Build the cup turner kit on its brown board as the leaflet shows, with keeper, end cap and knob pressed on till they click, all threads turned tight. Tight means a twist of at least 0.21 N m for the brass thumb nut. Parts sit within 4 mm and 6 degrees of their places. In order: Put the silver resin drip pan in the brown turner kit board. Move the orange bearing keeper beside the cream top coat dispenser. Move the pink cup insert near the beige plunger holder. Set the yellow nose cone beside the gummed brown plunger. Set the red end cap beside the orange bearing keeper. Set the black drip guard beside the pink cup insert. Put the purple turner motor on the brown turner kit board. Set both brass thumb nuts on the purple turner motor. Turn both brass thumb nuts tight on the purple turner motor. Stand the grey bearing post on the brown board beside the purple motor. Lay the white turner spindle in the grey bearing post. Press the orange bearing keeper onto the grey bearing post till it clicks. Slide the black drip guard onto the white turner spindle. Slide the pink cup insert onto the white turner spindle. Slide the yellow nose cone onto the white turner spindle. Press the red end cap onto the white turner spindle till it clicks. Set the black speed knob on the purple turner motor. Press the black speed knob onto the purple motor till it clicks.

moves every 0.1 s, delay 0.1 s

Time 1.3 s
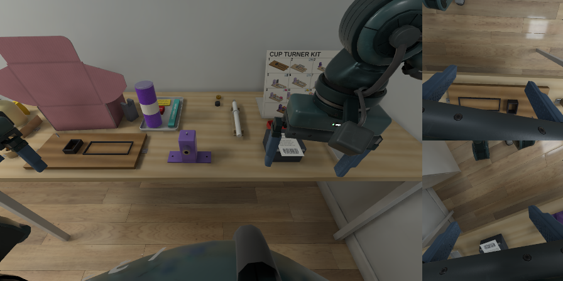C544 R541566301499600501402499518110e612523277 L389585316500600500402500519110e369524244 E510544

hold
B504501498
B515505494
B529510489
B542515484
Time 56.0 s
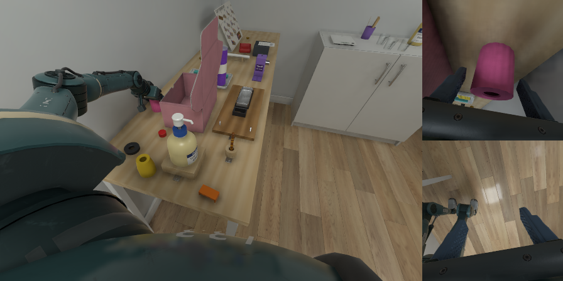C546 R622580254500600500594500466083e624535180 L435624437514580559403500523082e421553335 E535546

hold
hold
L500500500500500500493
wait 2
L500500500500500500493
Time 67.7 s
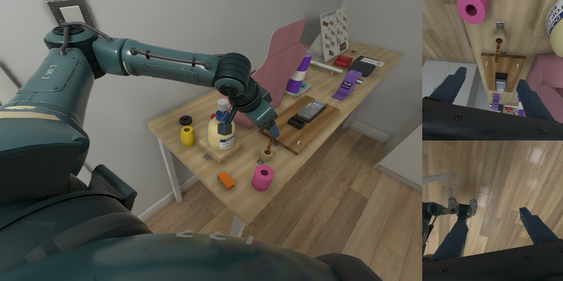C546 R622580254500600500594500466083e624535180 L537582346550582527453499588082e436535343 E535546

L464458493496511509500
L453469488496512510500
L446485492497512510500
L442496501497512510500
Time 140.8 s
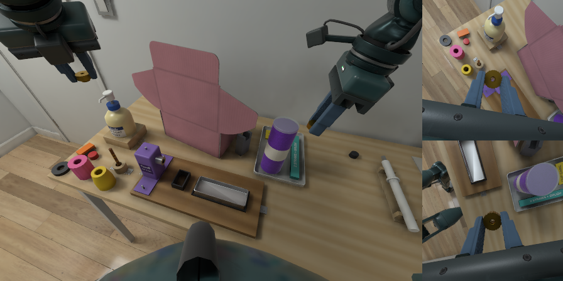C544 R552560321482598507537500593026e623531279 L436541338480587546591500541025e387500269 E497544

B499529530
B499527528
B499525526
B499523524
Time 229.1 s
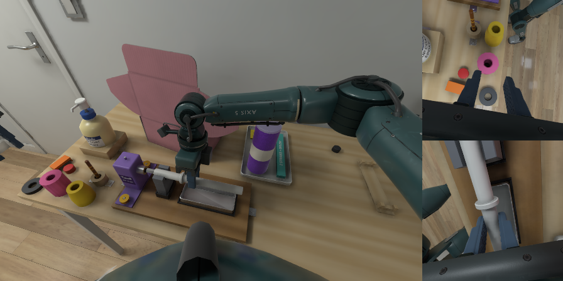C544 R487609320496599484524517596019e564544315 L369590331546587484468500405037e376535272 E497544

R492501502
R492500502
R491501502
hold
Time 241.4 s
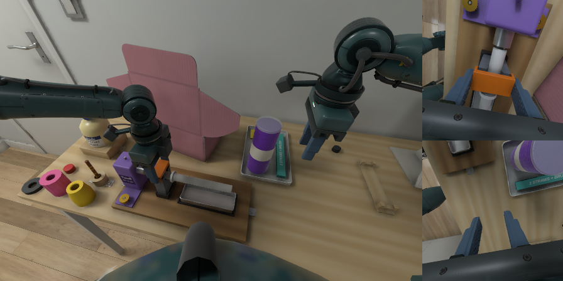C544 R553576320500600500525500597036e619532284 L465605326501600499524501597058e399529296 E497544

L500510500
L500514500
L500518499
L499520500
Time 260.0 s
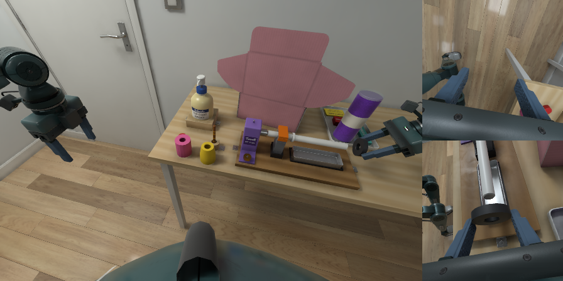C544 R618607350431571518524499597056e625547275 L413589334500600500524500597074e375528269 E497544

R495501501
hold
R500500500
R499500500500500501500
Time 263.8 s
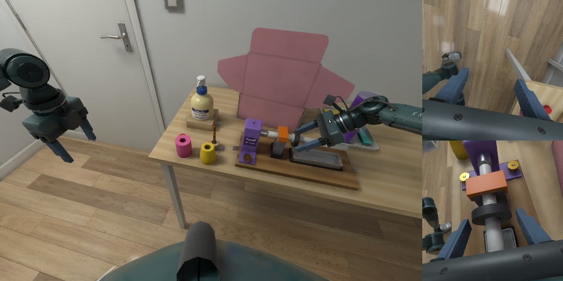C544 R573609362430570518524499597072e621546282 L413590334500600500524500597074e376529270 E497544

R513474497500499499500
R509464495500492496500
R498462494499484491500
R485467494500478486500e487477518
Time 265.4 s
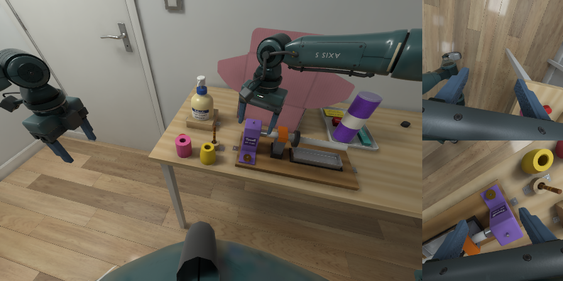C544 R531589357498600503412497547081e589523307 L413590334500600500524500597074e376529270 E497544

R454499503518471496500
R454499503518471498500e478493505
R454501502518472500500e481495504
R456504502518472502500
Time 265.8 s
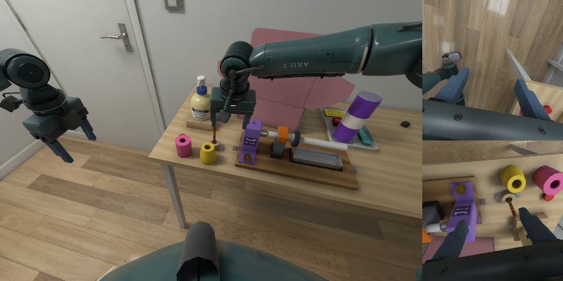C544 R511589358498596529400497503081e578520310 L413590334500600500524500597074e375529270 E497544

R458509502518471503500
R463517502518471505500
R468526501517472507500
R473533501515474508500
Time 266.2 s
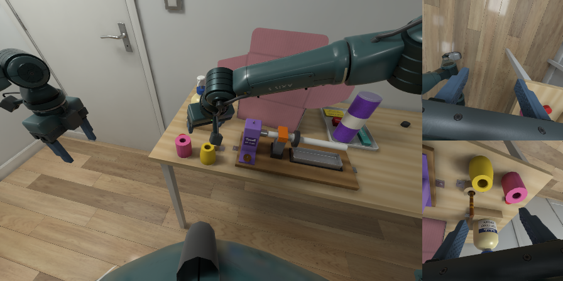C544 R491594359474582550410499456081e574525312 L413590334500600500524500597074e376529270 E497544

R477535503512477508500
R484531505507486505500
R490524507503495502500
R495513506501499501500
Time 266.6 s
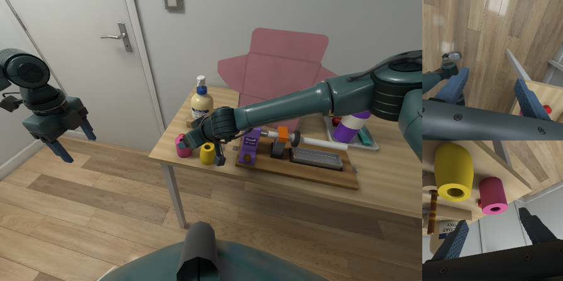C544 R482608361453572552426500433081e573537314 L413590334500600500524500597074e375529269 E497544

hold
hold
R501500500
R499502501
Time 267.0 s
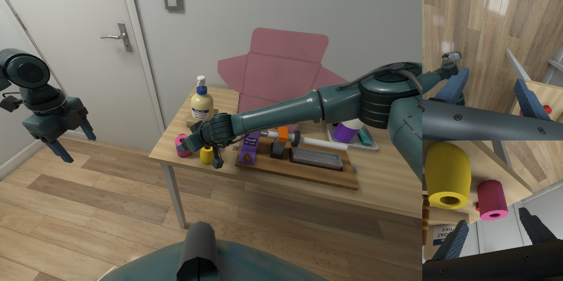C544 R481610362452571552426500432081e572539314 L413590334500600500524500597074e375529270 E497544

R493508508
R487515515
R484521517
R485522517
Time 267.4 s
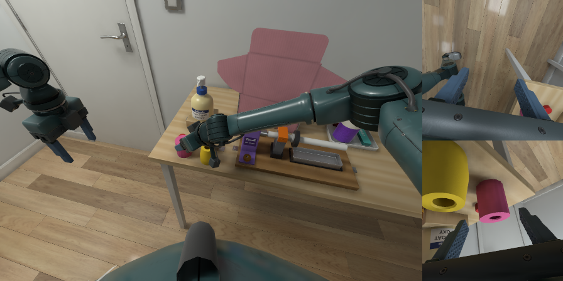C544 R478613365452571552426500432081e568541315 L413590334500600500524500597074e375529270 E497544

R488517513
R492511509
R496505504
hold
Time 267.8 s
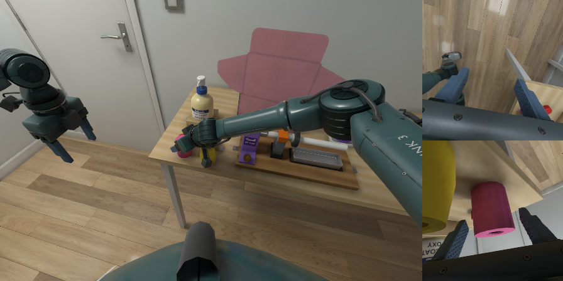C544 R473621371453571552426500433081e560546315 L413590334500600500524500597074e376529269 E497544

R500500500
hold
R500500500500500500493
hold
R500500500500500500493
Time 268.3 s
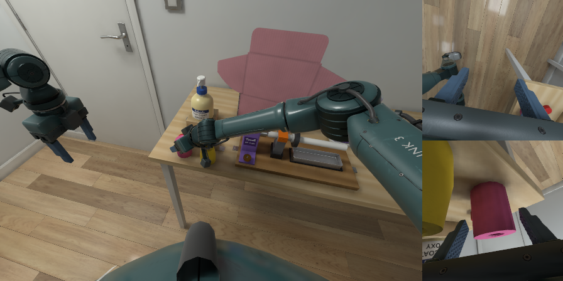C544 R473621371453571552426500433074e559547315 L413590334500600500524500597074e376529270 E497544

R500500500500500500493
R500500500500500500493
R500500500500500500493
R500500500500500500493
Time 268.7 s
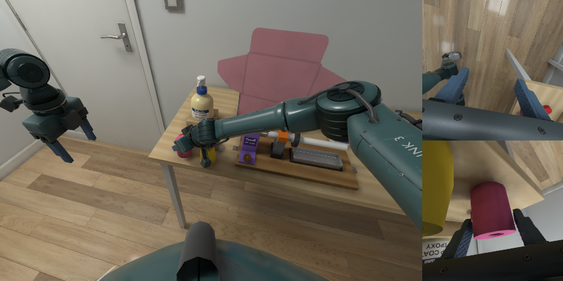C544 R473621371453571552426500433064e559547315 L413590334500600500524500597074e376529270 E497544

R500500500500500500493
R500500500500500500493
hold
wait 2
R501485500
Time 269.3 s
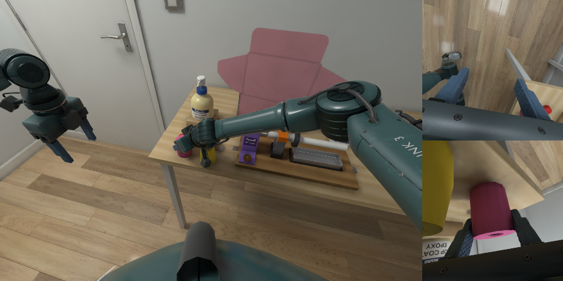C544 R473621371453571552426500433057e559547315 L413590334500600500524500597074e376529270 E497544

R503468500499502499500
R510451500495510497500
R516442499491517495500
R520438498488520494500e500449494
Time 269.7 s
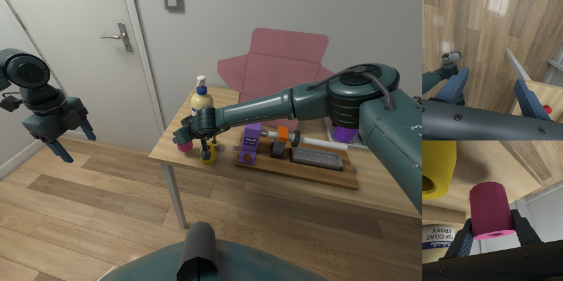C544 R475609371457573553422499437057e561537315 L413590334500600500524500597074e375529269 E497544

R523438497487522494500
R529441495486523494500
R538446493485525495500
R549457491484526497500
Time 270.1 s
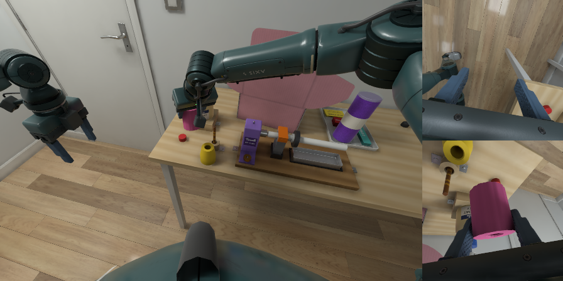C544 R485583370480585548406497465057e562518312 L413590334500600500524500597074e376529270 E497544

R558469490484526498500
R564483489485524500500
R567494488485523501500
R569499488485522502500e543500486
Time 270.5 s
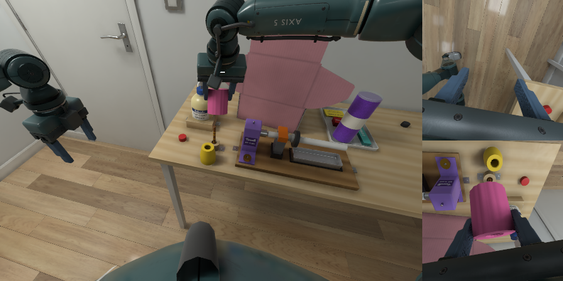C544 R508569365496595531400496502057e574510308 L413590334500600500524500597074e376529270 E497544

R569501488486522502500e541501484
R568501487486522503500e540504483
R567501487486522503500
R566501488487522504500
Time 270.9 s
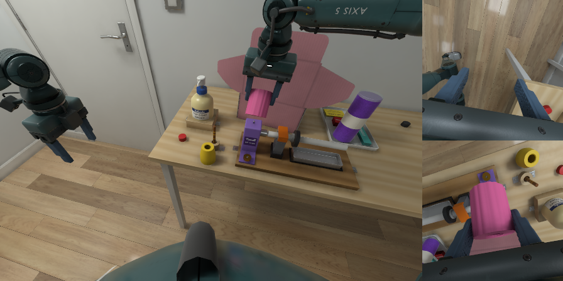C544 R537568360499599511406495534057e592511301 L413590334500600500524500597074e376529269 E497544

R565501489488521506500
R564500489489521508500
R563500489490521509500e530510477
R563499489491522509500
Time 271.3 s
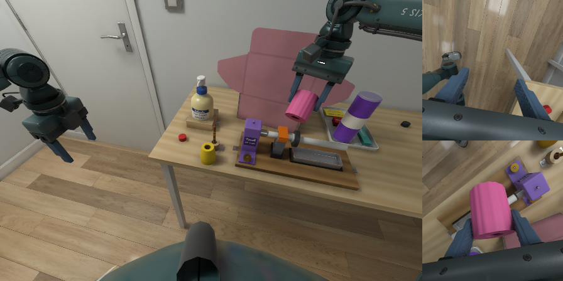C544 R566569355490599495422496563057e607516292 L413590334500600500524500597074e375529269 E497544

R562498490492521510500
R561500491492521511500
R561501492492521511500
R560507492493522511500
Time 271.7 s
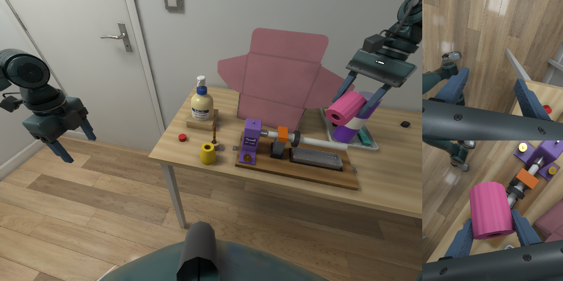C544 R593568350471595488448495585057e618522283 L413590334500600500524500597074e375529270 E497544

R558515492493524512500
R551529494495525514500
R542542497497525515500
R532552498498524514500
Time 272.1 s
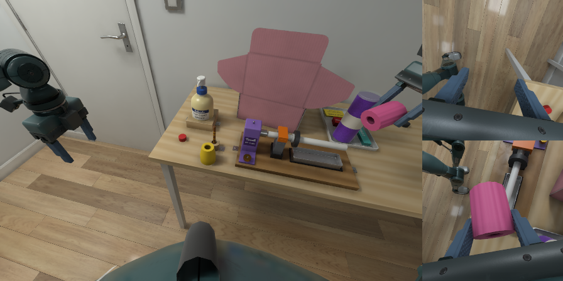C544 R617575347450586493481497598057e622530280 L413590334500600500524500597074e375529270 E497544

R522556500499522513500
R514556502500520511500
R506551504500517509500
R493535505500510506500
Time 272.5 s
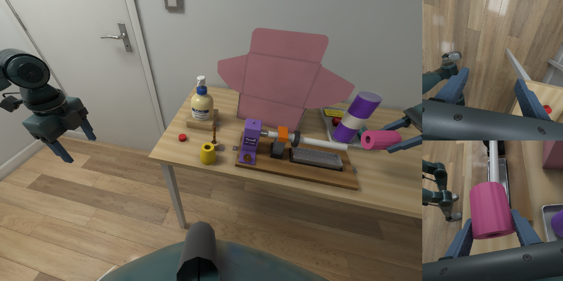C544 R628599347433574511515499599057e622545281 L413590334500600500524500597074e375529270 E497544

R484519505500504503500e503503493
R488506503e504495494
R496501501e502497497
Re501498498 Le500498500
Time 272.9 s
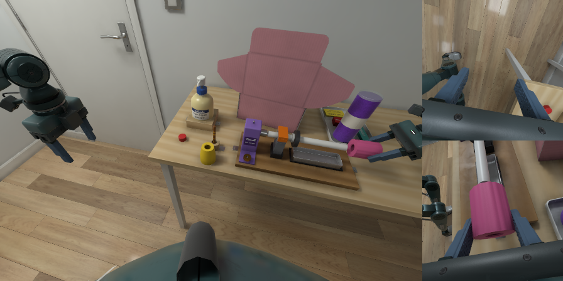C544 R624608349430570517524500597057e622548280 L413590334500600500524500597074e376529270 E497544

R500499500500500500500
hold
R499500500
R494500500
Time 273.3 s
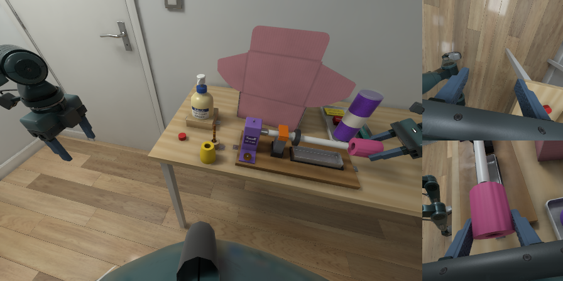C544 R624607349430570518524500597057e622547280 L413589334500600500524500597074e376527269 E497544

R490500500500501501500
R490500500
R491500501
R491499502
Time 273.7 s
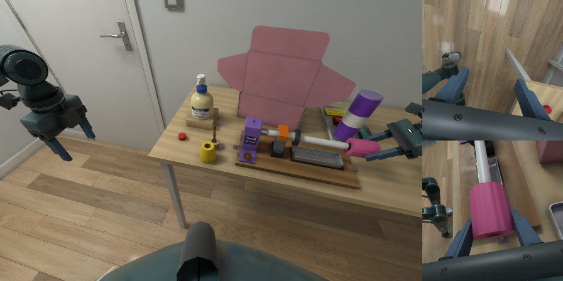C544 R620607349430569518525500597057e624545277 L413589334500600500524500597074e376527269 E497544

R492499502
R495500501
R498500501
hold
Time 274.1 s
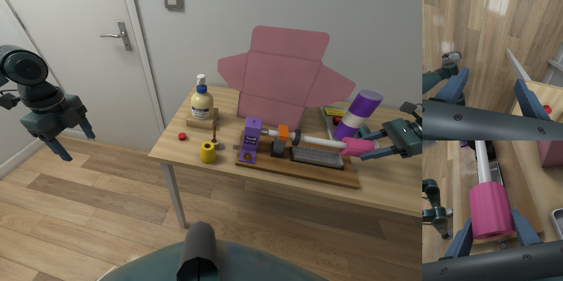C544 R618607350430569518525500597057e625545276 L413589334500600500524500597074e376527269 E497544

hold
R487500503
R473500507
R463500510
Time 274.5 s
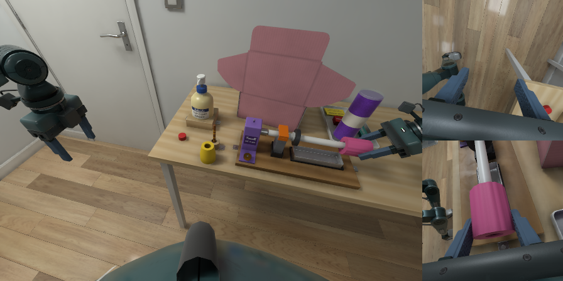C544 R615607351430569518525500597057e625545276 L413589334500600500524500597074e376527269 E497544

R460500510
R458500511
R459499511500499500500e496495508
R464500509e495494508
